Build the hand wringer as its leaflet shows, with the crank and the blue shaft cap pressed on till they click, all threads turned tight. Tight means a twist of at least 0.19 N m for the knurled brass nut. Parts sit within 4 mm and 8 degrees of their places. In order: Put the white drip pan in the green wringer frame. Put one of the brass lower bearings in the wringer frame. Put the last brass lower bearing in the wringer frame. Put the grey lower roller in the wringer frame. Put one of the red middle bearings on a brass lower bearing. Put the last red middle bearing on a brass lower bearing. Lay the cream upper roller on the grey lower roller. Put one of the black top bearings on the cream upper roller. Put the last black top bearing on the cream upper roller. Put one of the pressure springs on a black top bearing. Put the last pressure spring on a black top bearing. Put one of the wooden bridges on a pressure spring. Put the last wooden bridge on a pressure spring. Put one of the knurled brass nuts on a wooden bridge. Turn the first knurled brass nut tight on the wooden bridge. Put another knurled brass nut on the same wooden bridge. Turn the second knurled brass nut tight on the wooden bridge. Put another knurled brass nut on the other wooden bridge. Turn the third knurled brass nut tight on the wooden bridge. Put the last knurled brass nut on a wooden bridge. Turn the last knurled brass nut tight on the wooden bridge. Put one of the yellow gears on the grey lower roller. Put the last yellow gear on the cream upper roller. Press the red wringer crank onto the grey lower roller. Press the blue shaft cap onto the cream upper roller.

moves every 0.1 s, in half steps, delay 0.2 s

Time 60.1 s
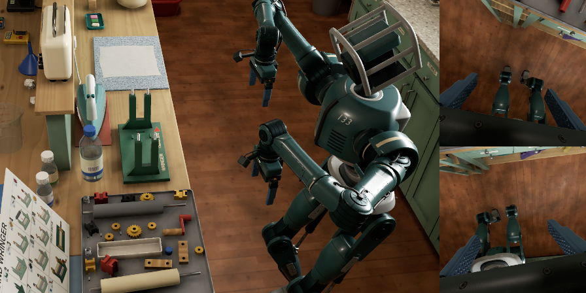C541 R562780644500600501469499595110e567737717 L563804559500600501468499595110e610759501

hold
R492506506499500502500 L505498491499500502500
R480514517498500506500 L513494479499500504500
R462526534496500513500 L526488458497500510500
R441540552494500519500 L541484438496500513500
R429548561493500523500 L553480421492500516500
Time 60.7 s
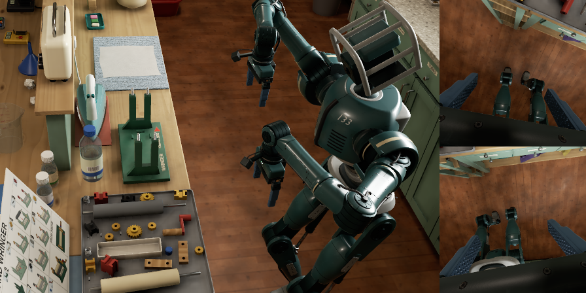C541 R559782646497600500469499595110e567739719 L565804556498600500468499595110e613759499

R426550564492500525500 L556476411492500518500
R438542553493500521500 L556476411492500518500
R456530538495500515500 L555478417492500516500
R476516522497500510500 L545482433494500513500
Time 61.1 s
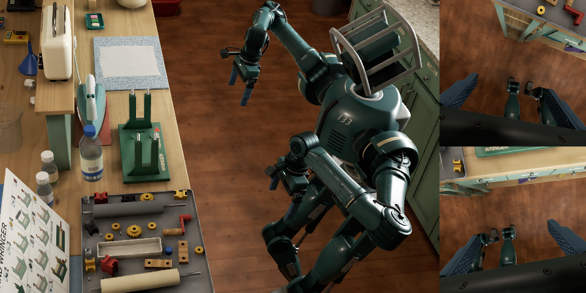C541 R544792659481598494469500595110e572753732 L576799538485599496469499595110e633762490

L530488453497498510500
R497500501 L514494475
R498500499 L505498491
L501500498498500499500
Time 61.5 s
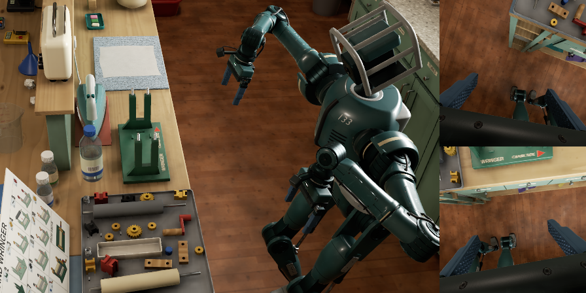C541 R540795663475597491469500595110e577760736 L585795525475597492468499595110e654766486

hold
hold
R500494500e503488499 L500494500e502488501
R500482500e503474499 L500482500e502476501
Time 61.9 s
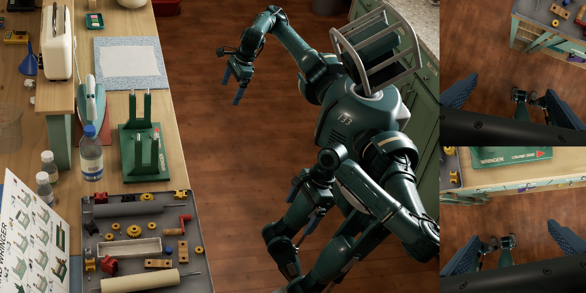C541 R540795663475597492469500595110e576760736 L585795525475597492468500595110e655767486

R500464500e500462500 L500464500e502464501
R500452500e500454500 L500452500e500454500
R500448500e501452498 L500448500e498452499
R500450500e499454497 L500450500e497456501
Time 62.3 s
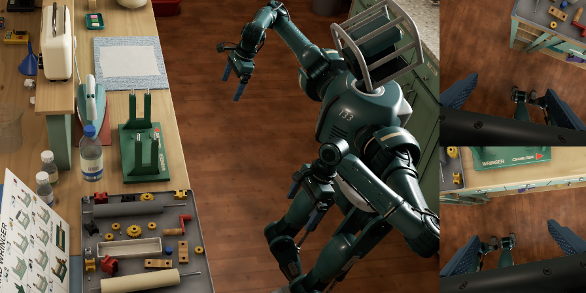C541 R540789663475597492469500595110e577755736 L585789525475597492468500595110e656762486

R500456500e498458499 L500456500e498460499
R500464500e500460500 L500466500e502460501
R500480500e501470503 L500480500e504468499
L500492500
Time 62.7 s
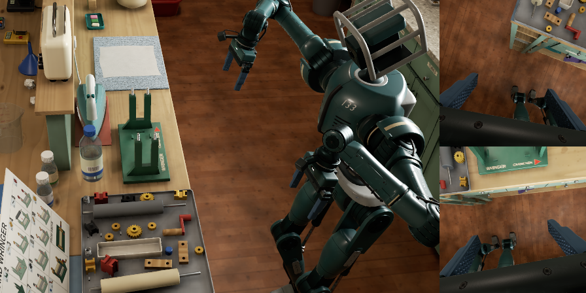C541 R540779663476597492469500595110e577745736 L585779525476597492468500595110e655752486

hold
R500500500
hold
hold
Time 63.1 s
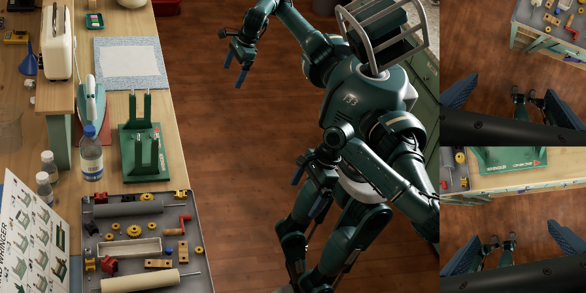C541 R540778663476597492469500595110e577741736 L585778525476597492468500595110e656748486

B501500498
B504499490
B508498479
B512498468
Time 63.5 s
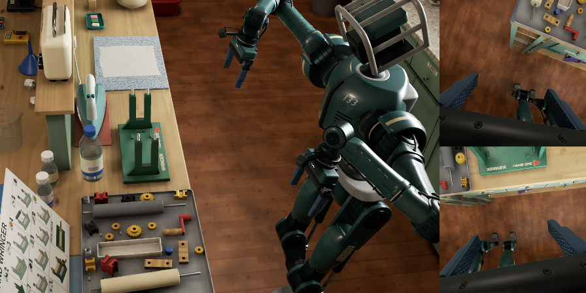C541 R540777663475597492469500595110e577741737 L584777525475597492469500595110e655748486

B515497457
B519496448
B522495440
L498500502 B524495434
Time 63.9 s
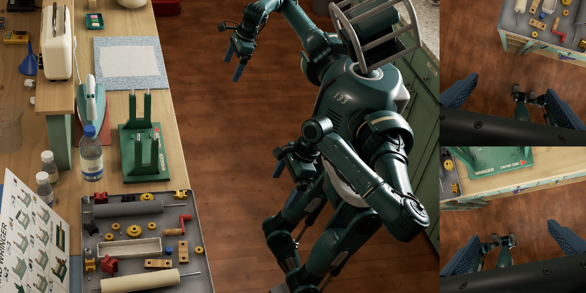C541 R539777674475597495479500598110e583741742 L569777532475597494479500598110e638748486

B526494428
B528493424
B529493421
B528493421
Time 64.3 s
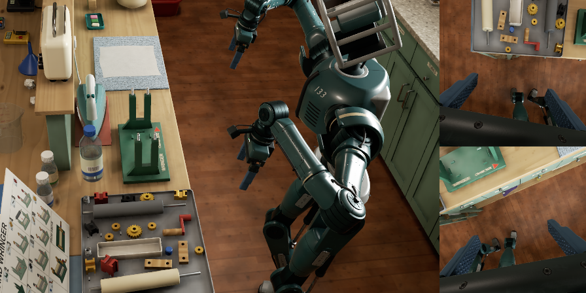C541 R541777694474597500500500600110e597741752 L541777549474597500499500600110e601748489

B528493422
B527493425
B526494428
B524494434
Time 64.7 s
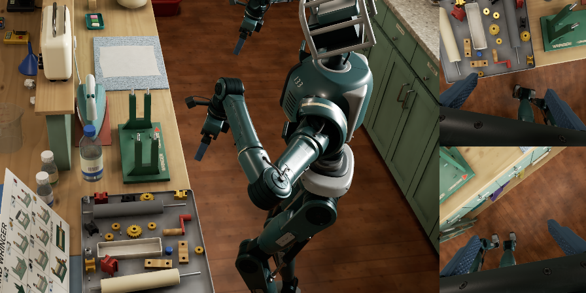C541 R548777717475597506523500597110e616741759 L514777576475597506523500597110e559748504

B522495440
B518496449
B515497459
B511498469
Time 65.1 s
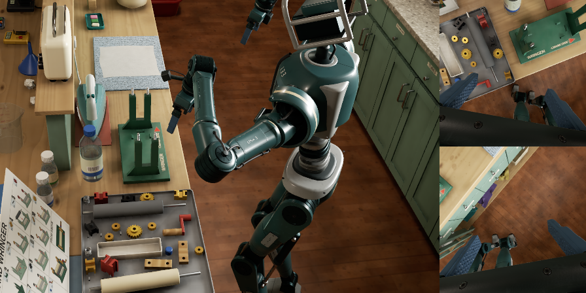C541 R558778734476597511542500591110e634741762 L497777602477597510541500591110e526748524

B507499480
B503499491
hold
hold
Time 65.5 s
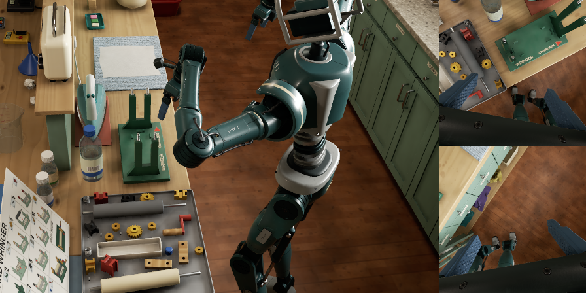C541 R563778740477597512549500587110e643741762 L492777614477597512549500587110e511748536

hold
hold
hold
hold
E513504
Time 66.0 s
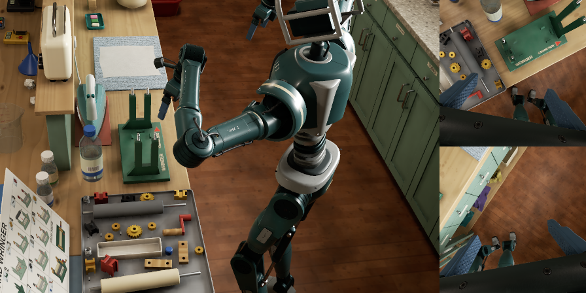C541 R564777740477597513549500587110e643741762 L492777614477597512549500587110e511748536

E540512
E574522
E604531
E623537
E628538
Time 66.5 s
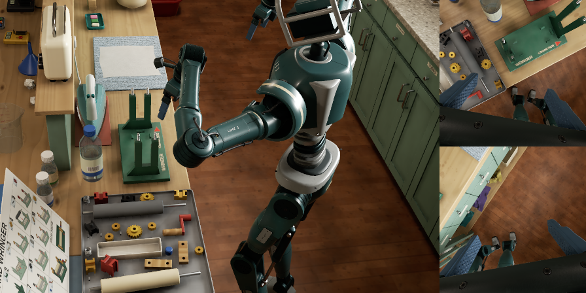C541 R564777740477597513549500587110e643741762 L492777614477597512549500587110e511748536

E616535
E589527
E553516
hold
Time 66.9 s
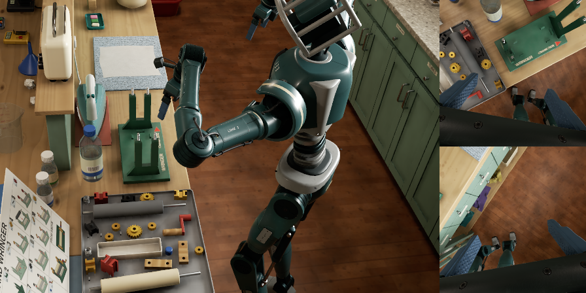C541 R564777740477597513549500587110e643741762 L492777614477597512549500587110e511748536

hold
hold
hold
hold
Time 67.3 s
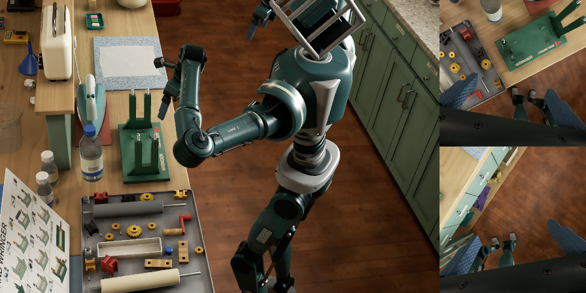C541 R564777740477597513549500587110e643741762 L492777614477597512549500587110e511748536

hold
L496508486501496498500
L491520470501492496500
L485536444500486494500
L478546423501482492500
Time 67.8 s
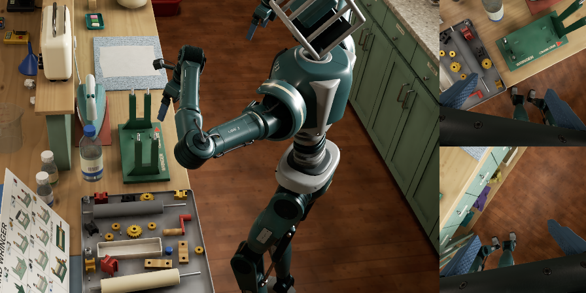C541 R564778741477597513549500587110e643741762 L491779612478597512547500588110e512749535

L474554409499478489500
L474558402499476489462
L473560402499476489500
L472558404499474491500
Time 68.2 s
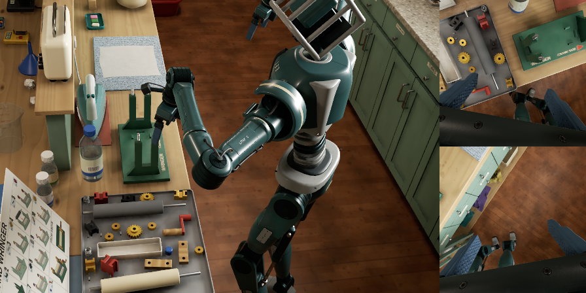C541 R564777740477597513549500587110e643741762 L487789595483598510534497594108e524755525

L473560402499474491500e556516479
L473558402499476491500
L472558404497476490500
L472560404497474490500
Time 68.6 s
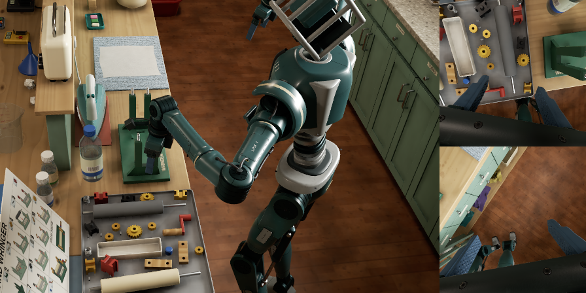C541 R564778740477597512549500587110e643741762 L481803573489599507515495599072e538759517

L470560403497474490500
L472558404496476492500e509502499
L473556406496476492500e500502500
L474552415496478492500e488502504
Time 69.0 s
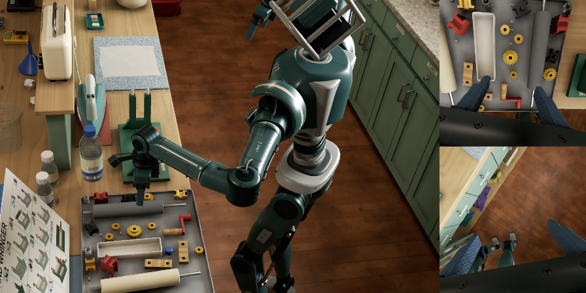C541 R564777740477597513549500587110e643741762 L474816552496600503496497600072e544759515

L481540438498484495500
L486524461498490499500
L494510481
hold
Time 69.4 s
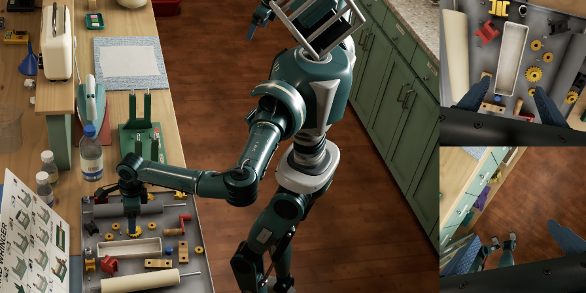C541 R564777740477597513549500587110e643741762 L470826535500600501482499598072e543760516

hold
L499510502
L499522502
L499540502501498498500
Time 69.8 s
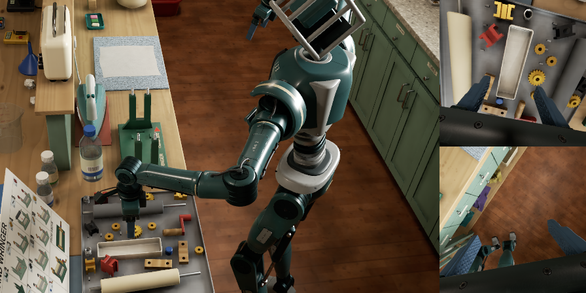C541 R564777740477597513549500587110e643741762 L469827534499600500481500598072e542759516

L497552501
L498562499
L500564500
L499562502
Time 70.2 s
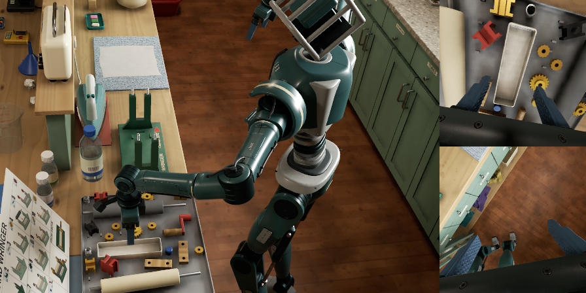C541 R564777740477597513549500587110e643741762 L469836534501600500480500598072e540759517

L500558500
L500548500
L500536500
L500522500
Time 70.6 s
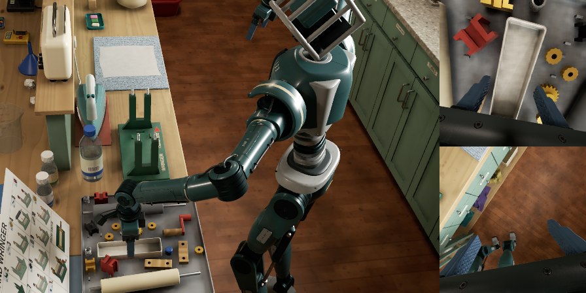C541 R564777740477597513549500587110e643741762 L469849534500600500480500598072e535759519

L500512500
L500506500
hold
hold
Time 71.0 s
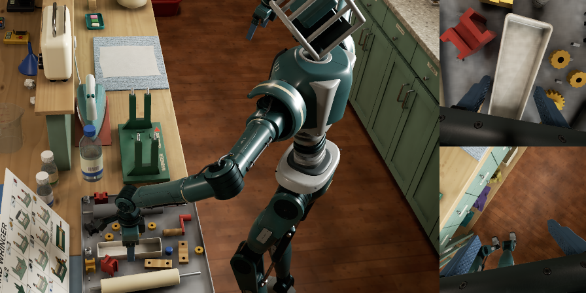C541 R564777740477597513549500587110e643741762 L469854534500600500480500598072e532759520

L499498502500500500478
hold
L500500500
hold
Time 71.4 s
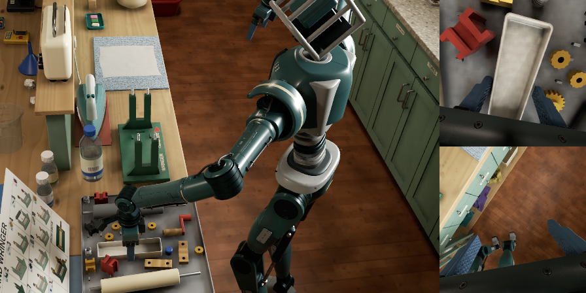C541 R564777740477597513549500587110e643741762 L469854534500600500480500598063e532759520

hold
hold
L500500500500500500493
hold
hold
L500500500500500500504
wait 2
L500492500
L500482500
L500458500
L501434503500498500500e529502489
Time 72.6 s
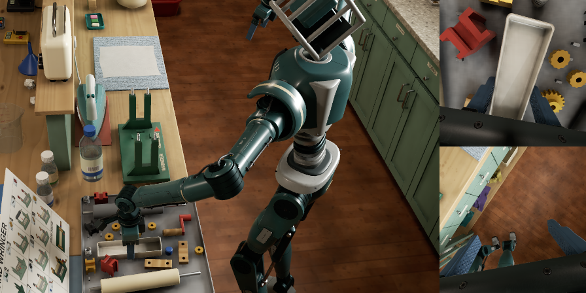C541 R564777740477597513549500587110e643741762 L469853534500600500480501598055e532759520

L500418519500492500500e527504488
L499412540500484500500e517504493
L499414563500474500500
L498418580500464500500
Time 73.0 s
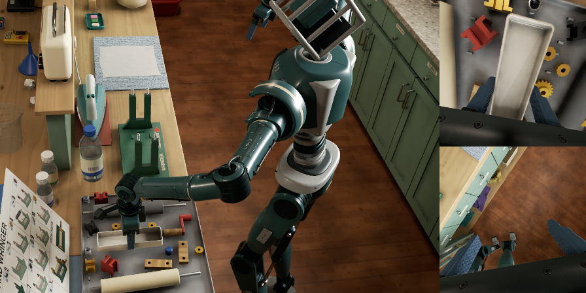C541 R564777740477597513549500587110e643741762 L469841535500600500477500597055e538759517

L499420589498460499500
L498420592500460500500
L497420594500460500500
L500422593501460498500
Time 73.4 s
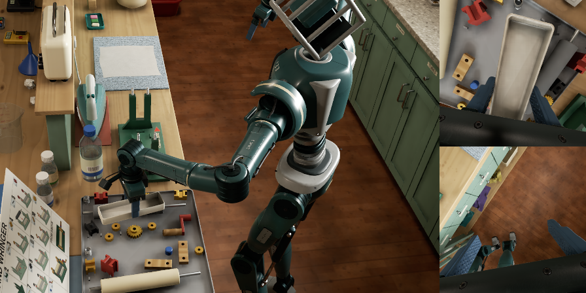C541 R564777740477597513549500587110e643741762 L469823552500600500454500589055e536759518

L500422593501460498500
L498422592500460500500
L498422592500460500500
L499424595502460501500
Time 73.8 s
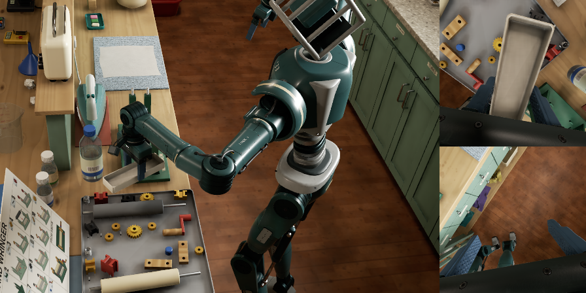C541 R564777740477597513549500587110e643741762 L468805572501600500430501571055e526757524

L498436599502460501500e437470559
L498452603500460500500e440464564
L498470611500458500500
L498488618500460500500
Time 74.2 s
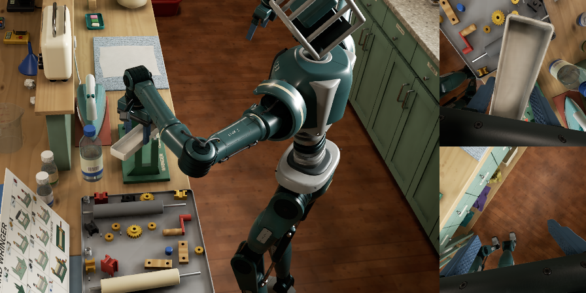C541 R564777740477597513549500587110e643741762 L468790593501600500412500548055e512752534

L496500621502460501500
L498512618502460501500
L498530611502460501500
L496550602502460501500
